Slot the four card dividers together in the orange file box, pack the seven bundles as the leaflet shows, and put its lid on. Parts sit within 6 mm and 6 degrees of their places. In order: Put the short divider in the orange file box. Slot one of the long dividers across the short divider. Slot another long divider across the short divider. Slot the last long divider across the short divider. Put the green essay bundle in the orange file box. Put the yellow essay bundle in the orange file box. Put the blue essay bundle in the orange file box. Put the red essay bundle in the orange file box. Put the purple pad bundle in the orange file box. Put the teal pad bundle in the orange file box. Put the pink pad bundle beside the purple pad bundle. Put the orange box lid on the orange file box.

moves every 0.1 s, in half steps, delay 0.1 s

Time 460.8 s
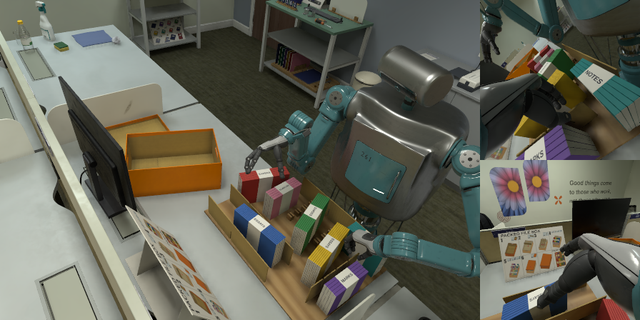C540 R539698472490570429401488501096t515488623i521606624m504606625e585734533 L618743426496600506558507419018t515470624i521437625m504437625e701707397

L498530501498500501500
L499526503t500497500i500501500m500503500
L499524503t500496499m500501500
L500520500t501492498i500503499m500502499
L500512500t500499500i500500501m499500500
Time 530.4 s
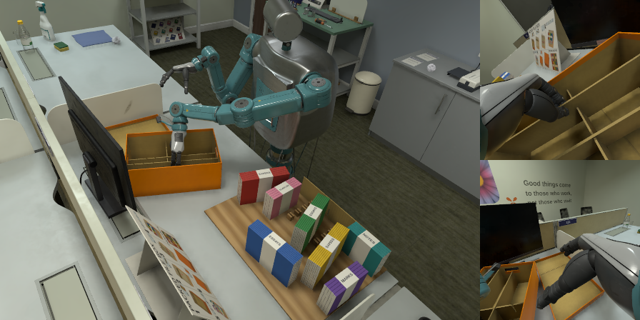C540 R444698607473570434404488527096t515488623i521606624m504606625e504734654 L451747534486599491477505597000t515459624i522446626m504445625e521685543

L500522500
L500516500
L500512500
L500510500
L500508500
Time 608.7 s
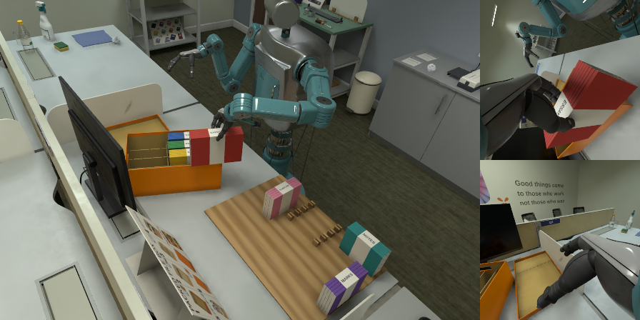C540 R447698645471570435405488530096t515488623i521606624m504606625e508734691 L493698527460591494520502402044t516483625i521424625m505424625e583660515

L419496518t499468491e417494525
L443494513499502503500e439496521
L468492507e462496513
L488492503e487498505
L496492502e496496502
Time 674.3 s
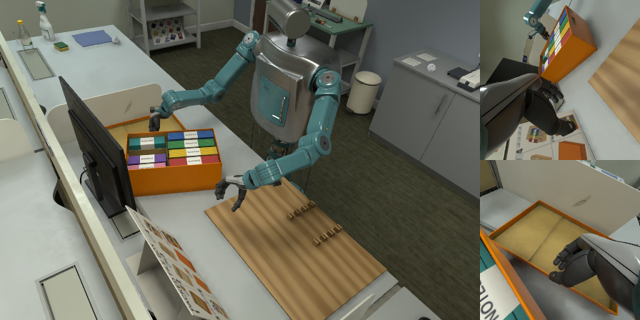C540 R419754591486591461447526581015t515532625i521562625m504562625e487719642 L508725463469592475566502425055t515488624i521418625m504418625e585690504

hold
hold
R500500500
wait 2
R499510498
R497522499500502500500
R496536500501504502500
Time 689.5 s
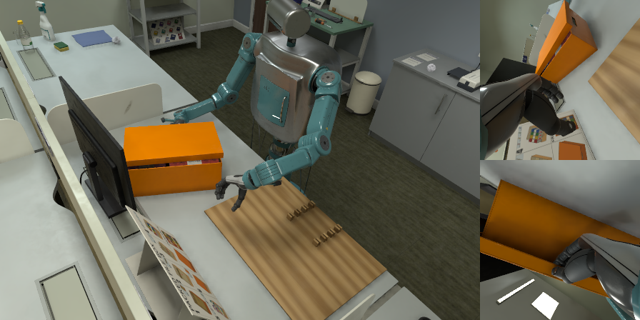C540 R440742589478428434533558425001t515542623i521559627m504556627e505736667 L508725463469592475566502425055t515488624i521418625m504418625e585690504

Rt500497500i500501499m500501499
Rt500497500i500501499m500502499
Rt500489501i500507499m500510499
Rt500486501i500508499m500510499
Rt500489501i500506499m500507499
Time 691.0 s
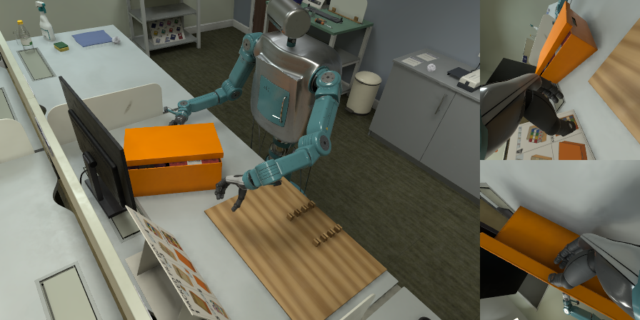C540 R439747594481449416511584446023t515528625i521566625m504565625e510737679 L508725463469592475566502425055t515488624i521418625m504418625e585690504

R501480523516500502500
R503470512509500501500
R506464504
R505464502
R504472500
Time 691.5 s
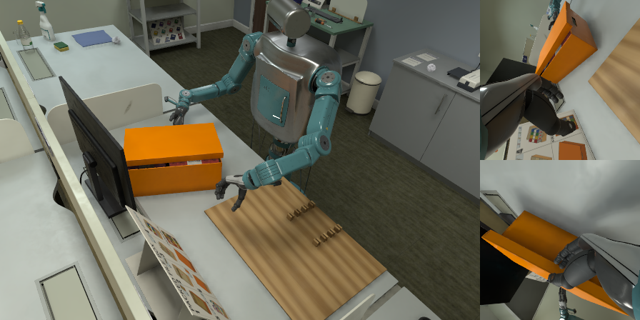C540 R440741598482458411510589456023t515528625i521566625m504565625e509734690 L508725463469592475566502425055t515488624i521418625m504418625e585690504

R503480501
R502490499
hold
hold
hold
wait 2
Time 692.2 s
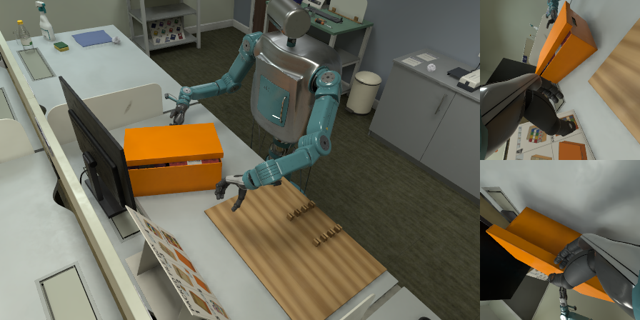C540 R441737598482457411510589455023t515528625i521566625m504565625e509733691 L508725463469592475566502425055t515488624i521418625m504418625e585690504

hold
R499500498
R501500493
R502500490
R504500488
R502500488
R502500488
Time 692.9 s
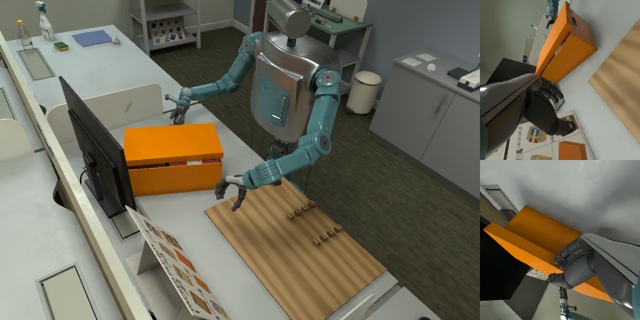C540 R441737596482457411510589455023t515528625i521566625m504565625e509733690 L508725463469592475566502425055t515488624i521418625m504418625e585690504

R502500488
R504500488
R504500488
R502500488
R502500488
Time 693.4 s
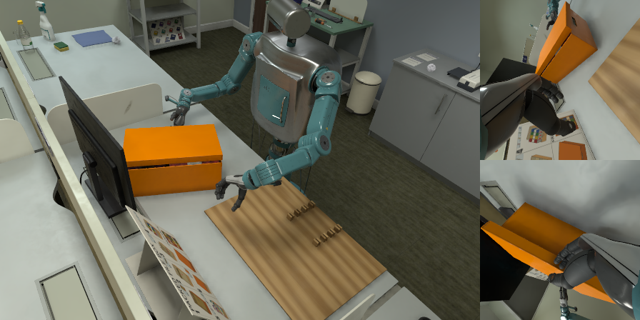C540 R442737593483457411510589455023t515528625i521566625m504565625e508734689 L508725463469592475566502425055t515488624i521418625m504418625e585690504

R502500488
R504500488
R504500488
R504500488
R502500490
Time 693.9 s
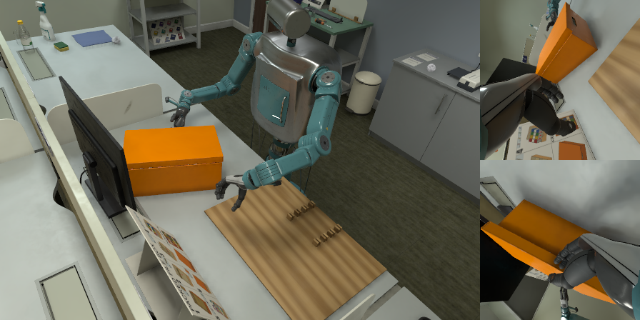C540 R443737590482457411510589455022t515528625i521566625m504565625e508734687 L508725463469592475566502425055t515488624i521418625m504418625e585690504

R502500490m500501500
R502500488
R502500488
R502500490
hold
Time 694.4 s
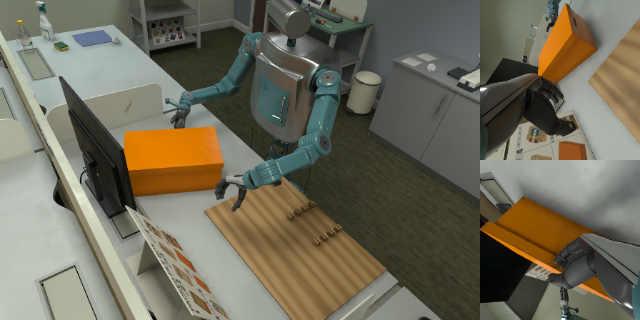C540 R443737587482457411510589455023t515528625i521566625m504565625e508734685 L508725463469592475566502425055t515488624i521418625m504418625e585690504

hold
hold
R498500510
R496498521
R498484531505500502500
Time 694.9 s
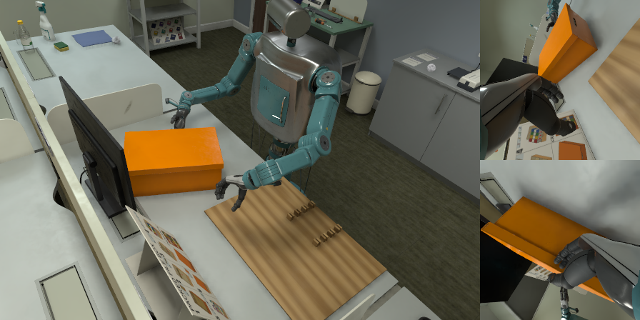C540 R443737589482458411510589456023t515528625i521566625m504566625e508734686 L508725463469592475566502425055t515488624i521418625m504418625e585690504

R499470539512500504500
R502460542517500504500
R505452543517500504500
R505450543517500504500
R505450543519500503500
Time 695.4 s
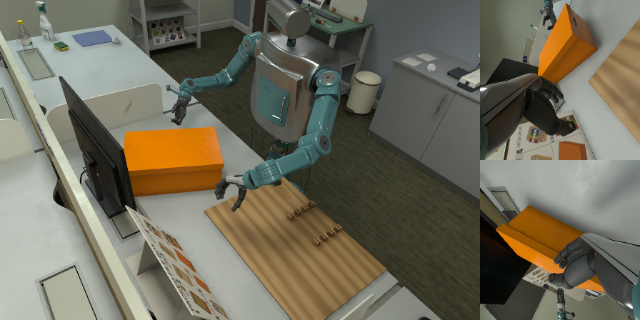C540 R443728599483468407507594467023t515528625i521566625m504566625e505729697 L508725463469592475566502425055t515488624i521418625m504418625e585690504

R504450542519498503500
R505454539517498504500
R503464529512500504500
R501476519508500503500
R499488509
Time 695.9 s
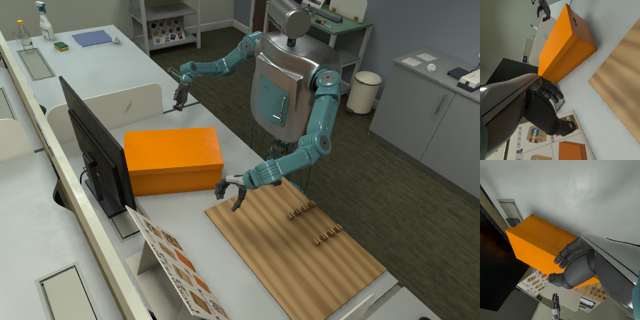C540 R445717608484482403504598481023t515528625i521566625m504566625e500719710 L508725463469592475566502425055t515488624i521418625m504418625e585690504

hold
R500500500
hold
hold
R500500500502500499500
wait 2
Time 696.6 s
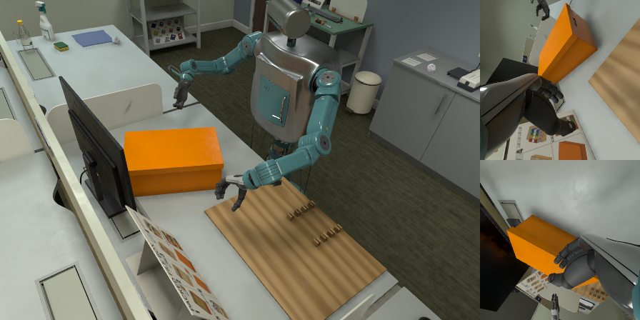C540 R444717609484483403504598483023t515528625i521566625m504566625e500718711 L508725463469592475566502425055t515488624i521418625m504418625e585690504

hold
R500490500t500495500i500505500m500505500
R500480500t500489500i500511500m500511500
R500474500t500484500i500516500m500516500
R500470500t500486500i500514500m500514500
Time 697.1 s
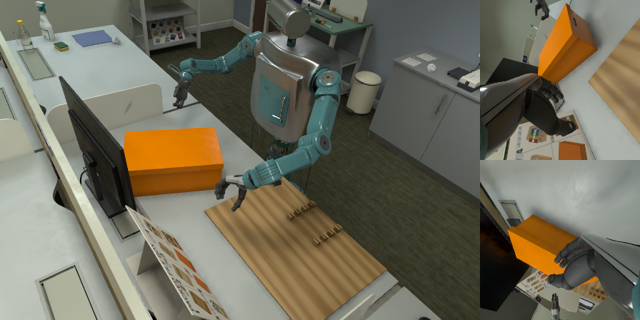C540 R444714609484484403504598483032t515524625i521570625m504570625e499717711 L508725463469592475566502425055t515488624i521418625m504418625e585690504

R500468500
R500468500
R500470500
R500470500
R500472500
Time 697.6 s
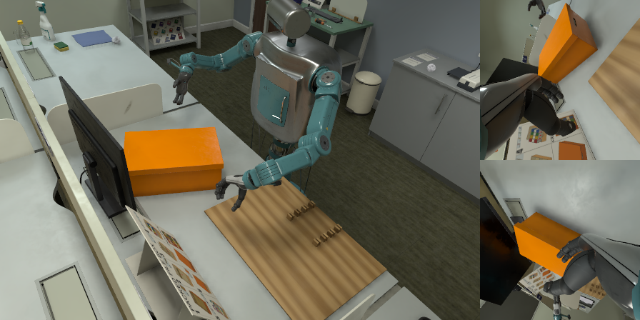C540 R445706609484484403504598483059t515510625i521584625m504584625e495714711 L508725463469592475566502425055t515488624i521418625m504418625e585690504

R500476500
R500486500
hold
hold
hold
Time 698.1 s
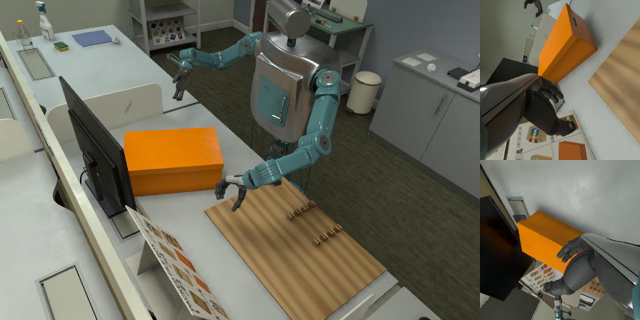C540 R445701609484484403504598483059t515510625i521584625m504584625e493712712 L508725463469592475566502425055t515488624i521418625m504418625e585690504

hold
hold
hold
hold
hold
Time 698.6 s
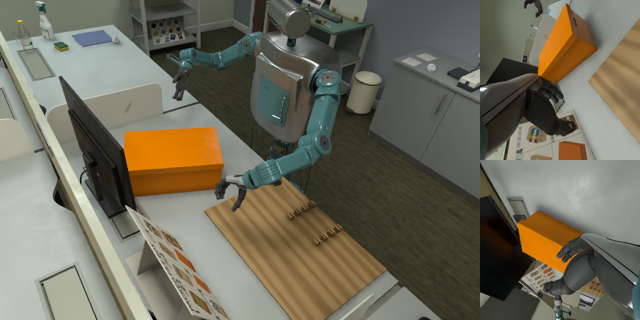C540 R444701609484484403504598483059t515510625i521584625m504584625e493712712 L508725463469592475566502425055t515488624i521418625m504418625e585690504

hold
hold
hold
hold
hold
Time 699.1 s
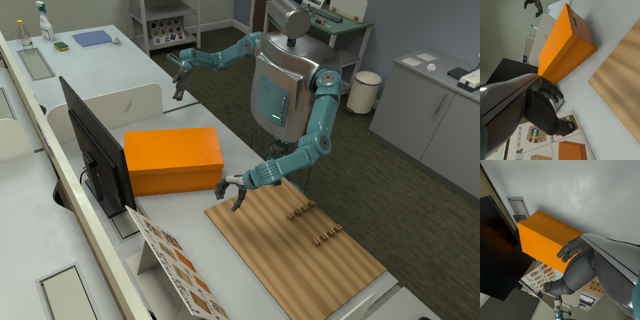C540 R444701609484484403504598483059t515510625i521584625m504584625e493712712 L508725463469592475566502425055t515488624i521418625m504418625e585690504

done
